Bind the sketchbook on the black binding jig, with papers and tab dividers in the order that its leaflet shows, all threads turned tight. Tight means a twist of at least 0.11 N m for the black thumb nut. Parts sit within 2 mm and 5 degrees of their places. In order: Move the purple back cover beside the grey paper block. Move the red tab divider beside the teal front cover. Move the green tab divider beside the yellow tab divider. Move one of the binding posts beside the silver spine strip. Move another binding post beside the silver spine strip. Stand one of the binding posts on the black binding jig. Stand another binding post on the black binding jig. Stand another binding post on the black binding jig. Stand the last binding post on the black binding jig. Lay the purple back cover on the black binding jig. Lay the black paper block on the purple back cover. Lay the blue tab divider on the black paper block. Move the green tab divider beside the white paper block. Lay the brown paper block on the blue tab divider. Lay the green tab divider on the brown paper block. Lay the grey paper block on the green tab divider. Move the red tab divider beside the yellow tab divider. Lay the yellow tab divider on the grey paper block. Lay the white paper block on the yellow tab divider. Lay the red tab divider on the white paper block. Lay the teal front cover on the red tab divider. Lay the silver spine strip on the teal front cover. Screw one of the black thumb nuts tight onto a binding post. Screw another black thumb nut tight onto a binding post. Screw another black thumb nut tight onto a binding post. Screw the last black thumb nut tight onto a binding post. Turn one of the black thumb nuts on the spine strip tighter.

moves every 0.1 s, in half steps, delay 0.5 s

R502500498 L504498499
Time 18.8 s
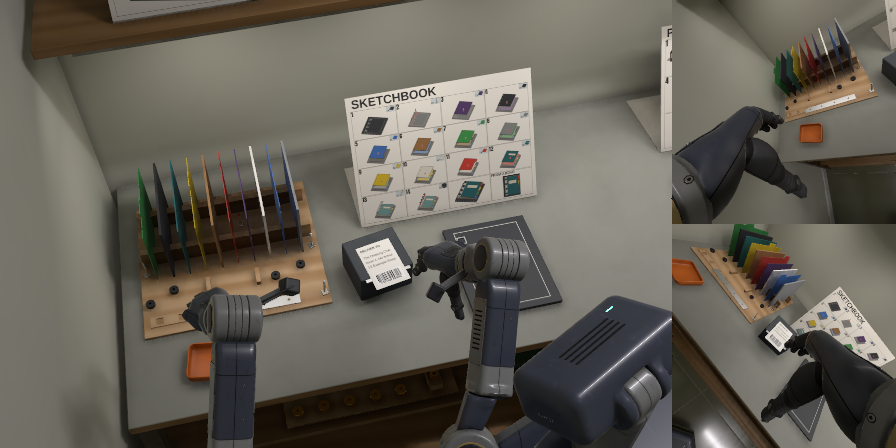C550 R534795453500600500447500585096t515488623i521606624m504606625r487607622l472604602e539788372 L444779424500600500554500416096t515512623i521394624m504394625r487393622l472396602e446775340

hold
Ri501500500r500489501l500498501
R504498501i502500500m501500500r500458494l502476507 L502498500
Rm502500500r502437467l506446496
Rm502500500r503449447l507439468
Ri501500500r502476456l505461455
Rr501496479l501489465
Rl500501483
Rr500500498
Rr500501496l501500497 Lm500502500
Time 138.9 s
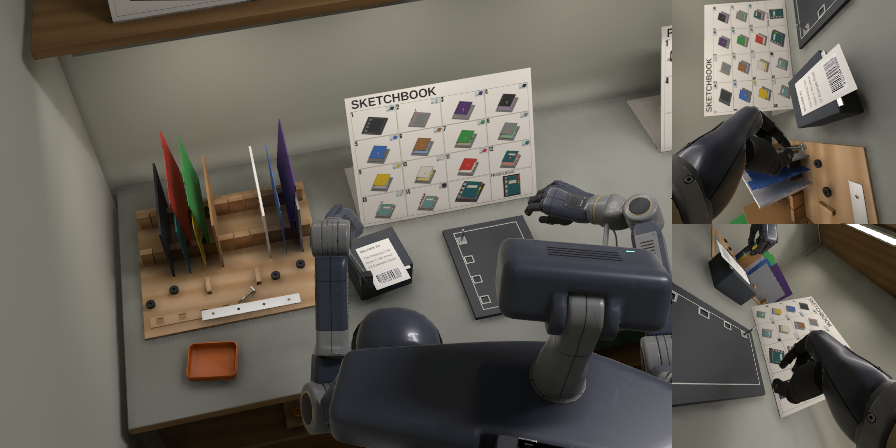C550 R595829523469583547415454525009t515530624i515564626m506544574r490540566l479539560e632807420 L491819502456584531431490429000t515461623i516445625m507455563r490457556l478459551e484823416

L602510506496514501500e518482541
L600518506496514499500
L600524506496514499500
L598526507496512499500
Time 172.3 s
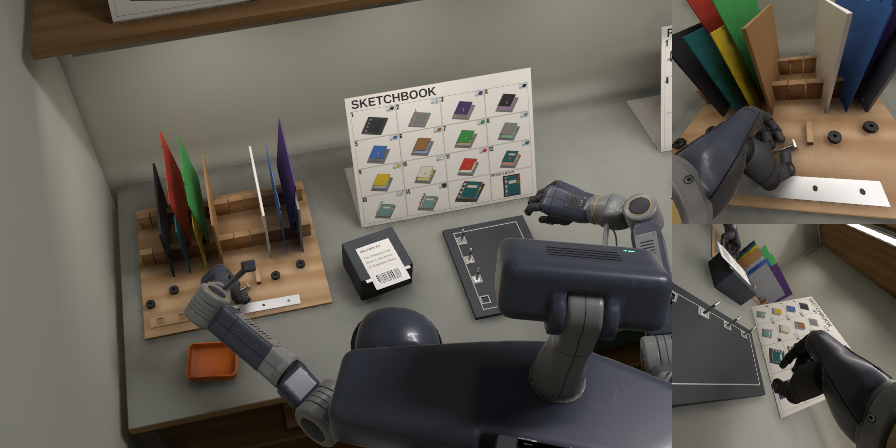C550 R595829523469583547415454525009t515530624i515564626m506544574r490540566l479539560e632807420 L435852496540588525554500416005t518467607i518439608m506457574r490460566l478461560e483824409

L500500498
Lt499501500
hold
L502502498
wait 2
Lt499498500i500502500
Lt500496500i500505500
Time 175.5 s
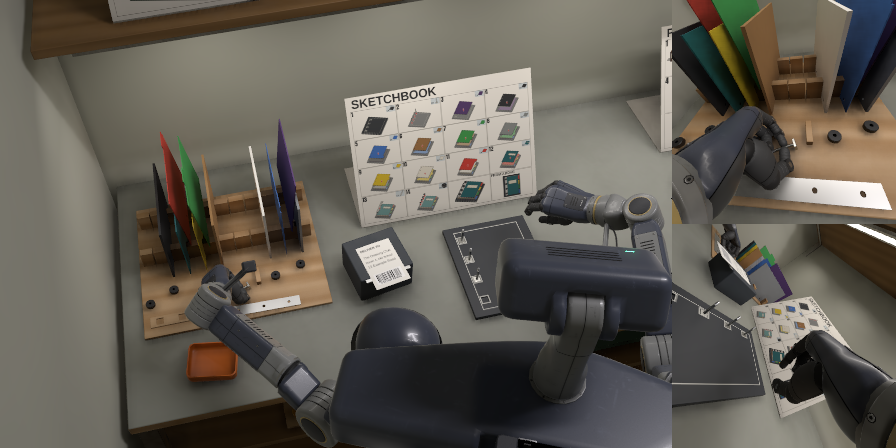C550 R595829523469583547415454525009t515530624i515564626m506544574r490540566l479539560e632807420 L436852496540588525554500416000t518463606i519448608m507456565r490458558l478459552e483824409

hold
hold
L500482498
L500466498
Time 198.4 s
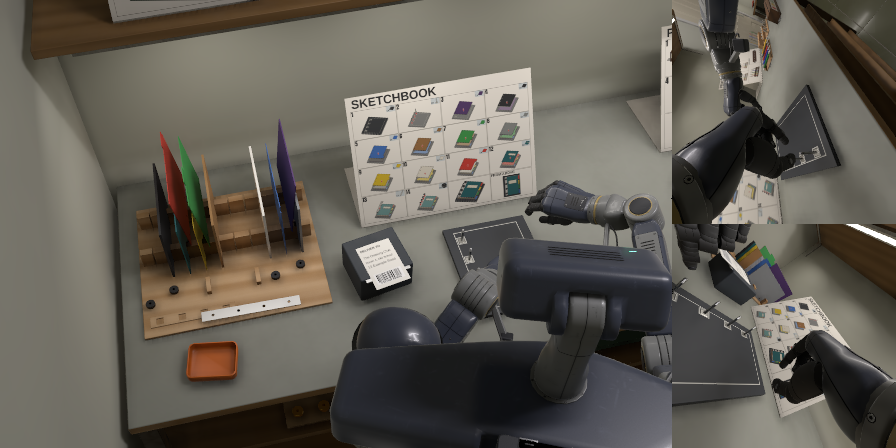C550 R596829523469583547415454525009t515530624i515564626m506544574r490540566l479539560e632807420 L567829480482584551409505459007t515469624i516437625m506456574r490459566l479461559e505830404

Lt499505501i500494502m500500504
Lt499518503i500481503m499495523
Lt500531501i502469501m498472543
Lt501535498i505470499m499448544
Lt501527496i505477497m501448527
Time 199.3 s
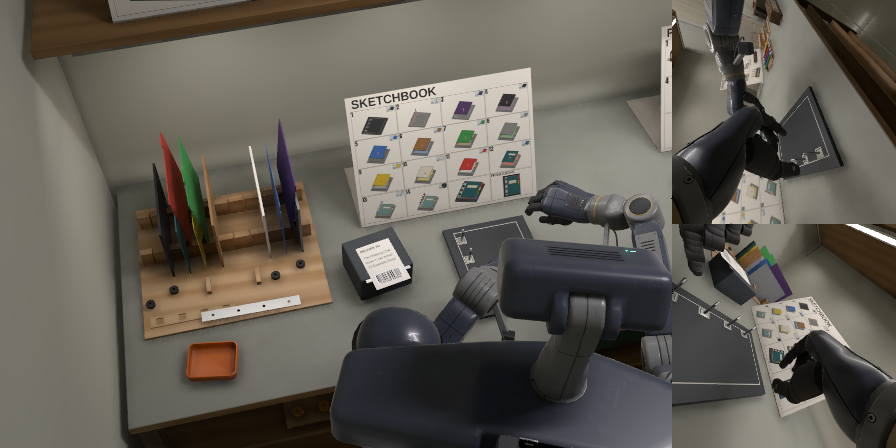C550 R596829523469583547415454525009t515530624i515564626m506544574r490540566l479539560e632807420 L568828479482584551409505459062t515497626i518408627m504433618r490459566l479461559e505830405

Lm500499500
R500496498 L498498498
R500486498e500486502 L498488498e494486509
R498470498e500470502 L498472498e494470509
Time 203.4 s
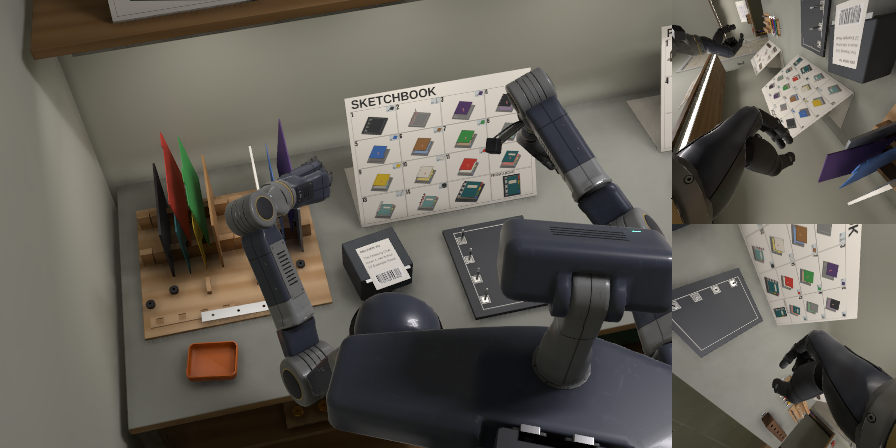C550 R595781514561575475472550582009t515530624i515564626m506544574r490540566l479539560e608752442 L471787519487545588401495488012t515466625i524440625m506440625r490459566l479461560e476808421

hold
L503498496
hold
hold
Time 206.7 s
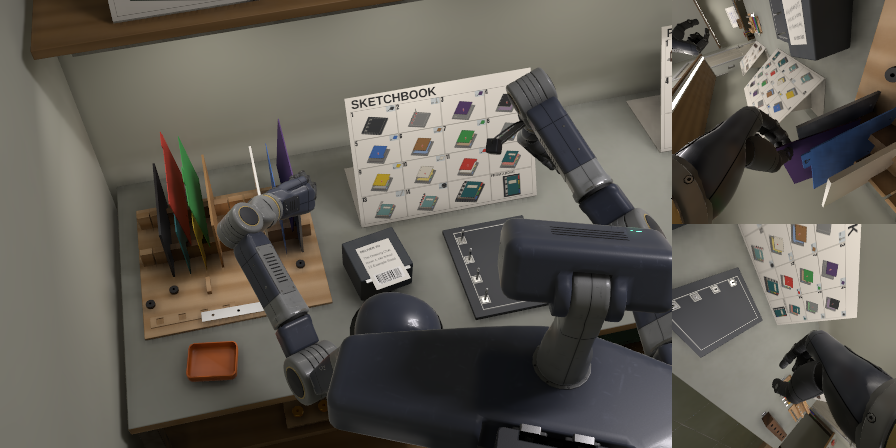C550 R595781514561575475472550582009t515530624i515564626m506544574r490540566l479539560e608752442 L466808530487543589401492490000t516457623i520445623m504445625r490459566l479461560e479809421

hold
L502486498
L502468498
L503442496
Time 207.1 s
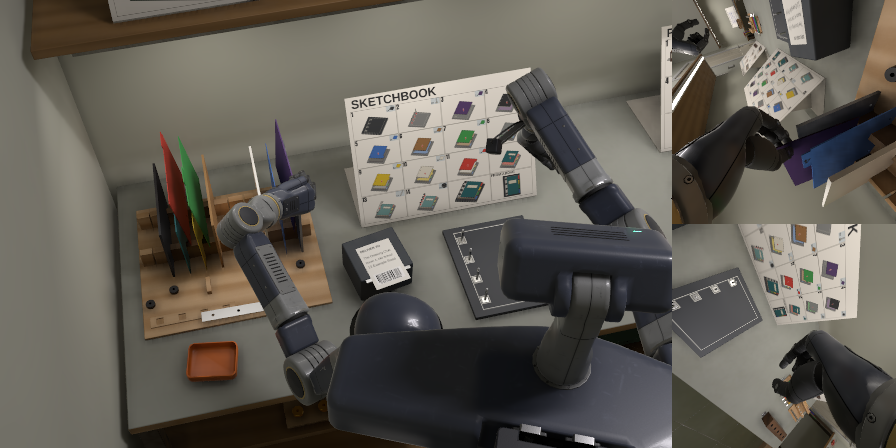C550 R595781514561575475472550582009t515530624i515564626m506544574r490540566l479539560e608752442 L466808530487543589401492490000t517458624i523445623m505446625r490459566l479461560e479809421

L503426494
L504412486
L506404477
L507400471e467470515
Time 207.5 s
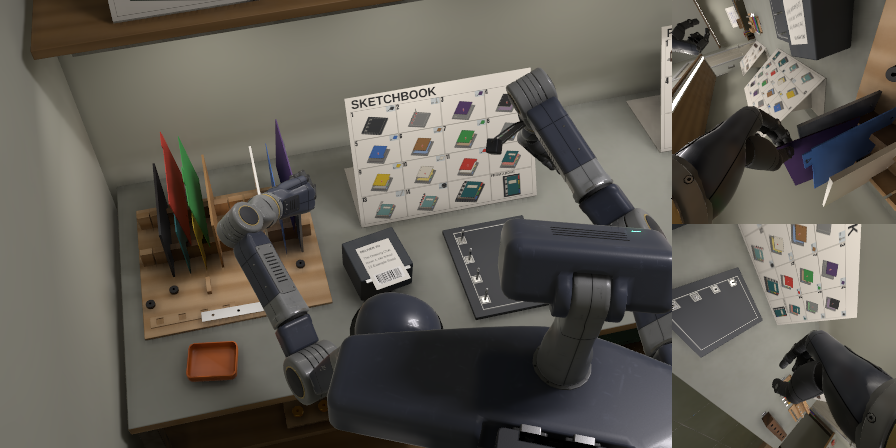C550 R595781514561575475472550582009t515530624i515564626m506544574r490540566l479539560e608752442 L466806530487543589401492490000t518458624i523445623m507446625r490459566l479461560e478808422

L513406468500500502500
L542440464500498512500
L573480463500498524500
L592514466499498530500
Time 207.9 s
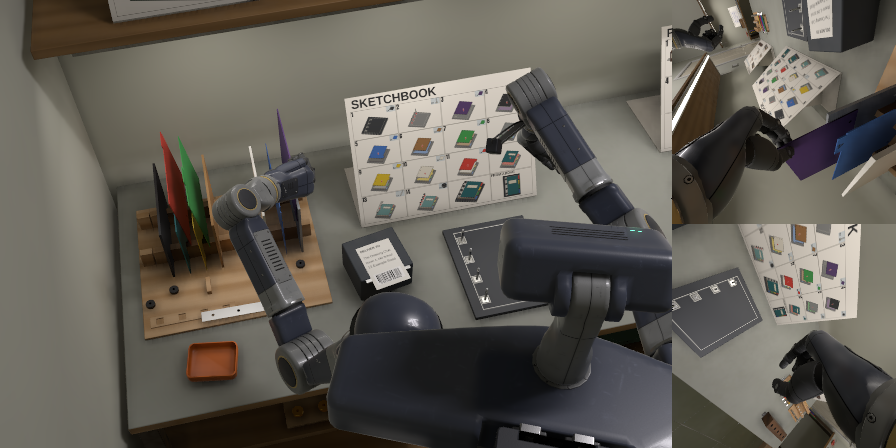C550 R595781514561575475472550582009t515530624i515564626m506544574r490540566l479539560e608752442 L467789528487543589401492490000t518458624i523445623m507447625r490459566l479461560e473804426

L598530469499498532500
L596538471499498532500
L596538471499496532500
L596538469497496532500
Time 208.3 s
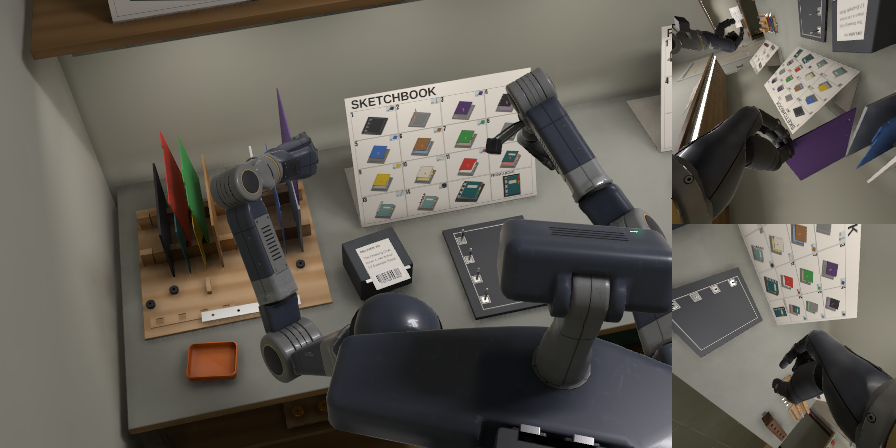C550 R595781514561575475472550582009t515530624i515564626m506544574r490540566l479539560e608752442 L473774521483543589402485489000t518458624i523445623m507447625r490459566l479461560e471802427

L596538469497498532500
L596538469499498532500
L596536469499498532500
L594536468499496532500
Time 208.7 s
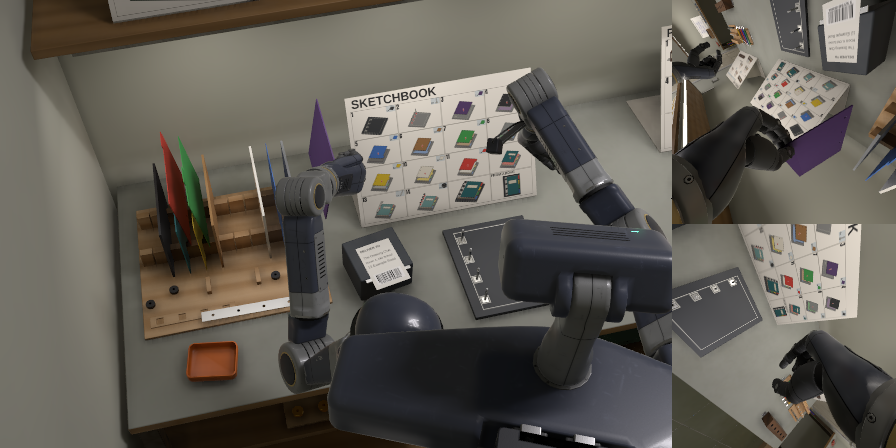C550 R595781514561575475472550582009t515530624i515564626m506544574r490540566l479539560e608752442 L493781515472538588409461487000t519458624i523445623m506447625r490459566l479461560e479809423

L594538470499496532500
L594538470499496532500
L594538470499498532500
L594538470499498532500
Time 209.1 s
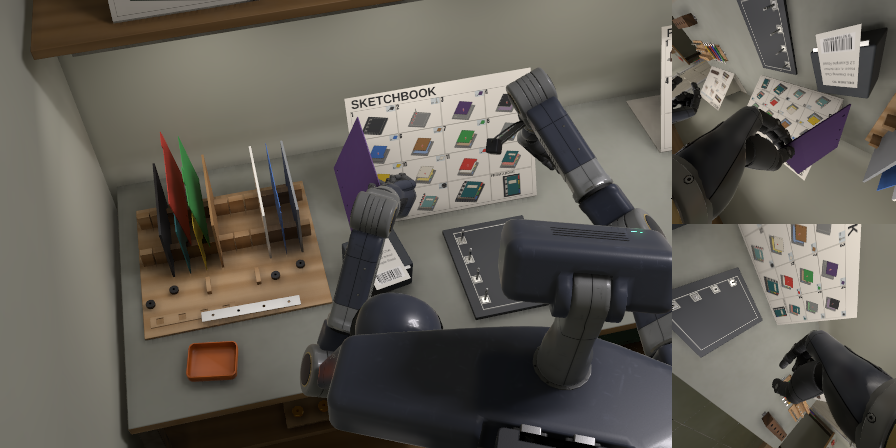C550 R595781514561575475472550582009t515530624i515564626m506544574r490540566l479539560e608752442 L514789508461531587421440486000t519458624i523445623m506448625r490459566l479461560e487813423

L594538468499496532500
L594538468499496532500
L594538470499498532500
L594540470499498532500
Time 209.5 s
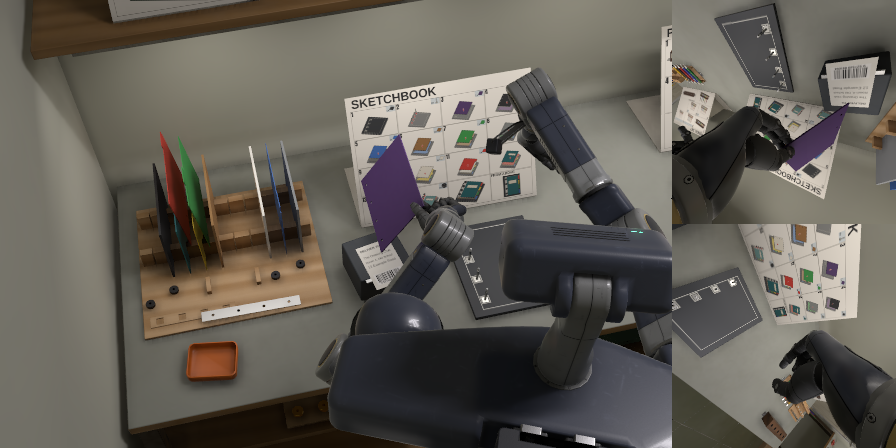C550 R595781514561575475472550582009t515530624i515564626m506544574r490540566l479539560e608752442 L534797502452521585439423485000t519458624i523446623m506448625r490459566l479461560e496812429

L594540470497498532500
L594538470497498530500
L592538470499498530500
L585538475498498528500
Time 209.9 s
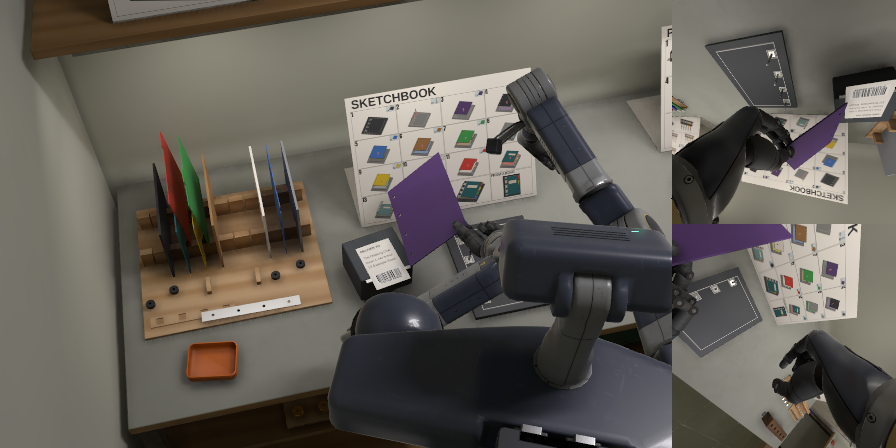C550 R595781514561575475472550582009t515530624i515564626m506544574r490540566l479539560e608752442 L555806495446509584460410484000t519458624i523446623m506448624r490459566l479461560e510808438

L574534483498498526500
L558530493499500520500
L544524501498500514500
L532518503499500508500
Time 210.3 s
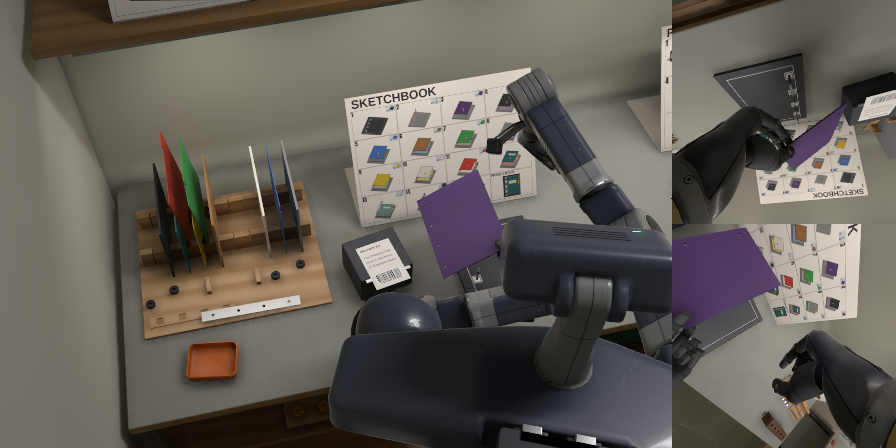C550 R595781514561575475472550582009t515530624i515564626m506544574r490540566l479539560e608752442 L575814489444496583484403485000t519458624i523446623m506448624r490459566l479461560e532801441

L524514504499500506500
L512508502499500504500
hold
hold
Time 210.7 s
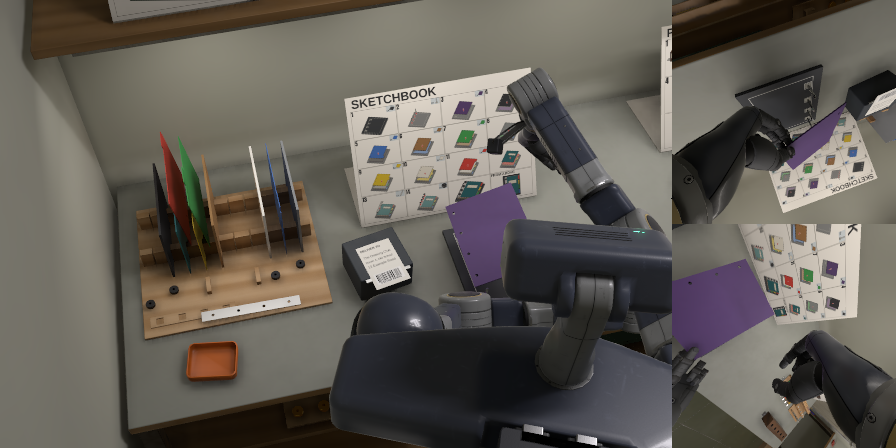C550 R595781514561575475472550582009t515530624i515564626m506544574r490540566l479539560e608752442 L590821486444487582502401485000t519458624i523446623m506448624r490459566l479461560e549795437

hold
hold
hold
hold
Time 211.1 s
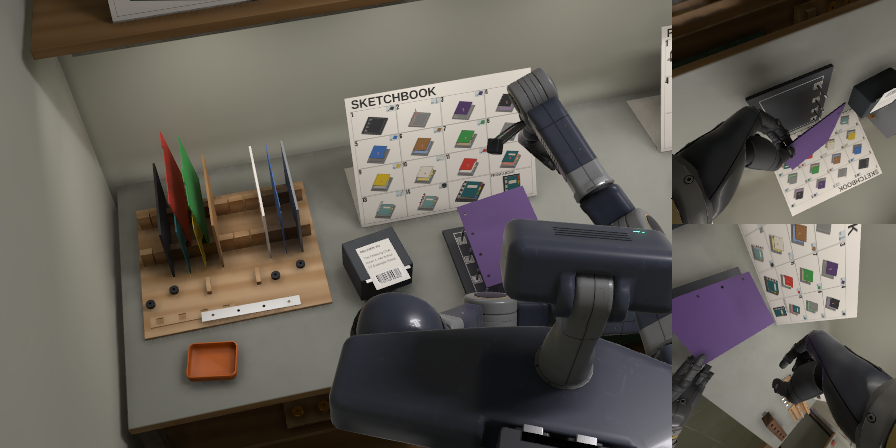C550 R595781514561575475472550582009t515530624i515564626m506544574r490540566l479539560e608752442 L595824487444485581506401486000t519458624i523446623m506448624r490459566l479461560e555792435

hold
L496500499
hold
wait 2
R497498495 L496498497 B500499500
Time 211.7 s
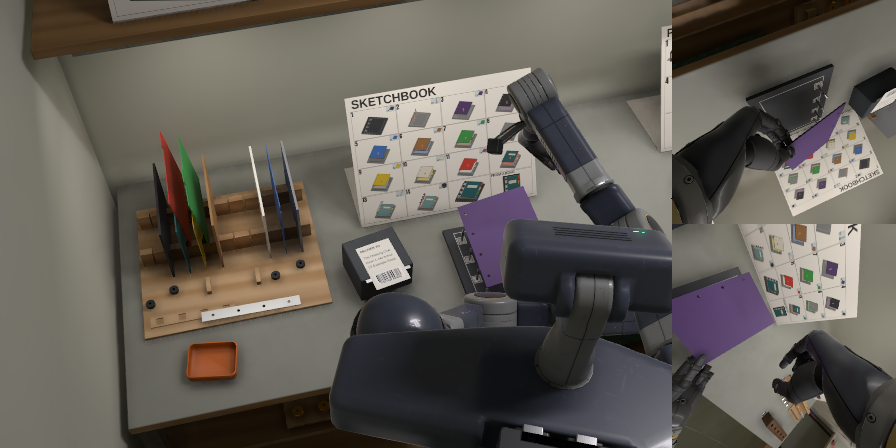C550 R595781514561575475472550582009t515530624i515564626m506544574r490540566l479539560e608752442 L595824487444485582506401486000t519458624i523446623m506448624r490459566l479461560e554793435

R491498494 L490498496 B502497500
R485498494 L485498496 B503493500
R483500493 L483500495 B504491500
R485500494 L483500495 B504491500
R487500494 L487498494 B504493500
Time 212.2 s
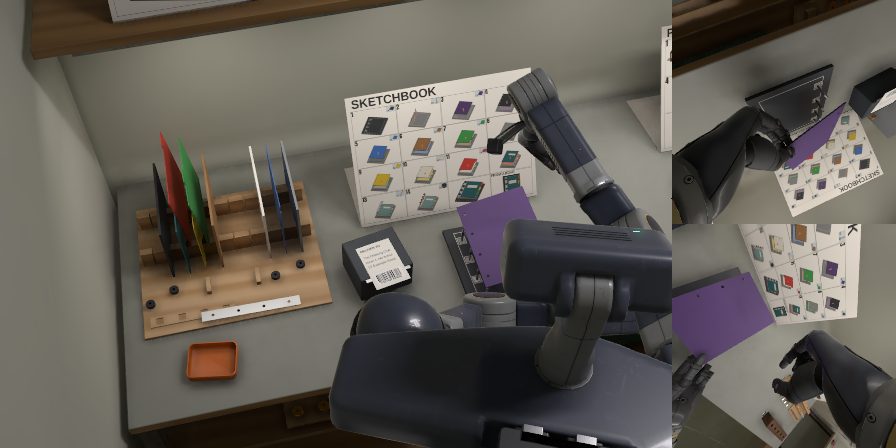C550 R595781514561575475472550582009t515530624i515564626m506544574r490540566l479539560e608752442 L595824487444485582506401486000t519458624i523446623m506448624r490459566l479461560e554793435

R489498494 L490498496 B502496500
R493498495 L492498497
hold
hold
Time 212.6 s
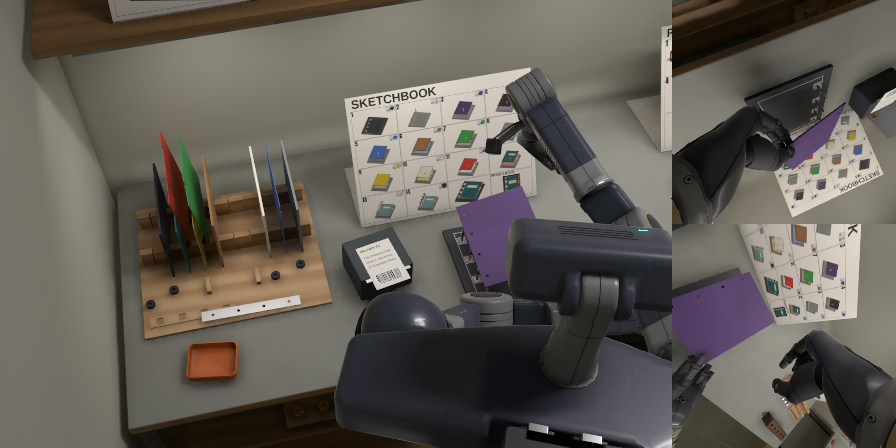C550 R595781513561575475472550582009t515530624i515564626m506544574r490540566l479539560e609752443 L594824487444485582506401486000t519458624i523446623m506448624r490459566l479461560e553795437

hold
hold
hold
hold
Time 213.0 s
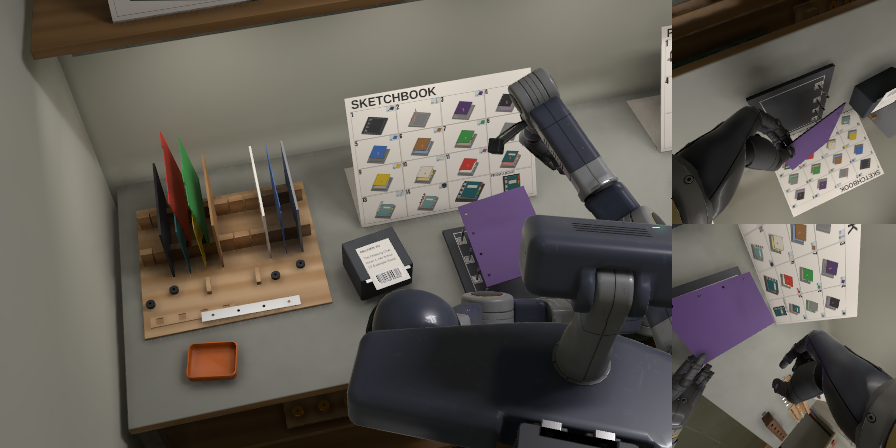C550 R595781513561575475472550582009t515530624i515564626m506544574r490540566l479539560e609752443 L595824487444485582506401486000t519458624i523446623m506448624r490459566l479461560e553796438

hold
L498506498500500502500
L500514498497500504500
L501520496495498505500
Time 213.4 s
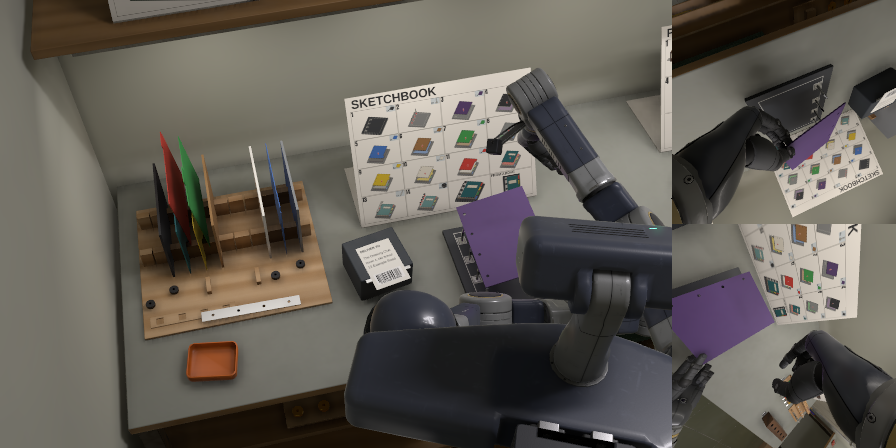C550 R595781513561575475472550582009t515530624i515564626m506544574r490540566l479539560e609752443 L594824487444485582506401486000t519458624i523446623m506448624r490459566l479461560e553796437

L501522496495498505500
L503524496495500505500
L503522496495500505500
L501520496
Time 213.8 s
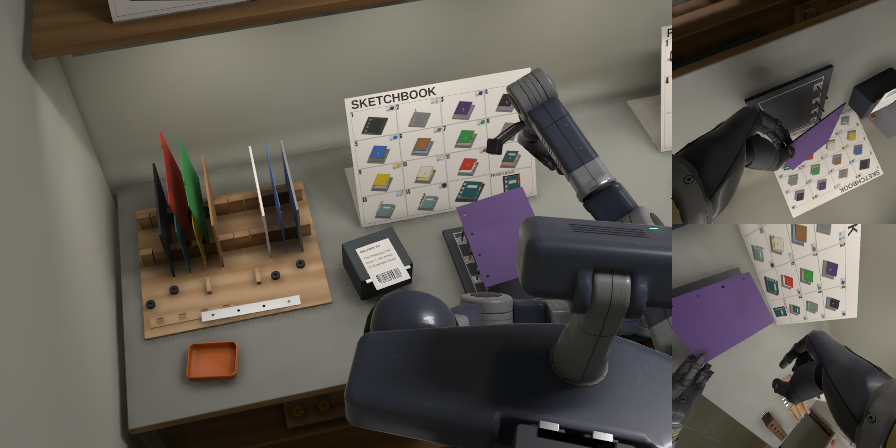C550 R595781513561575475472550582009t515530624i515564626m506544574r490540566l479539560e609752443 L594826487444485582507401487000t519458624i523446623m506448624r490459566l479461560e554796437

L498516498497500504500
L498508498
hold
hold
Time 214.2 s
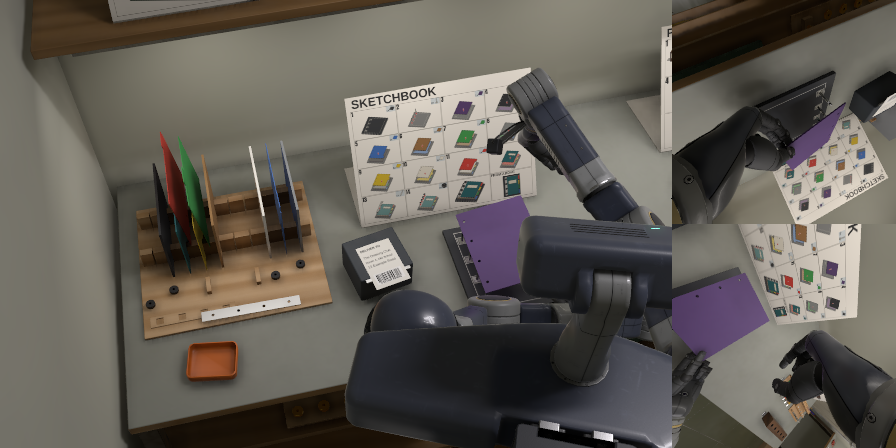C550 R595781513561575475472550582009t515530624i515564626m506544574r490540566l479539560e609752443 L595831487444486582512401491000t519459624i523446623m506448624r490459566l479461560e557796435

hold
hold
hold
hold
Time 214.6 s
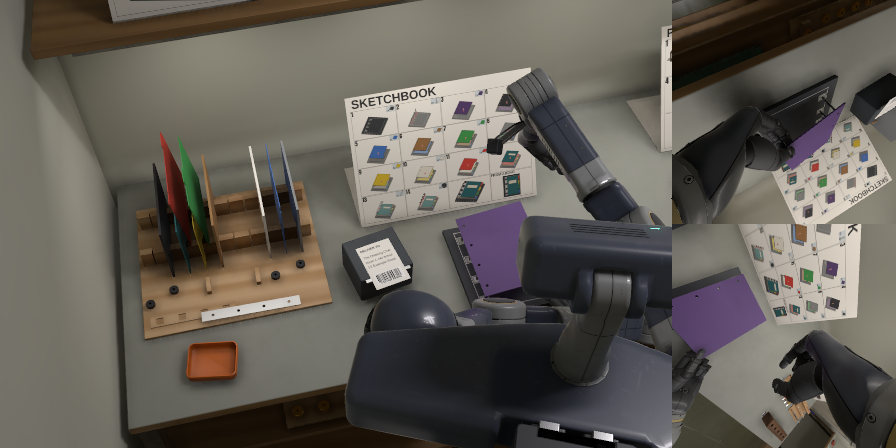C550 R595781513561575475472550582009t515530624i515564626m506544574r490540566l479539560e609752443 L595834487444486582513401492000t519459624i523446623m506448624r490459566l479461560e558795434

L500500498500498500500
L500502500
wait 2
L498502498500500500500
L498506498
L498508498
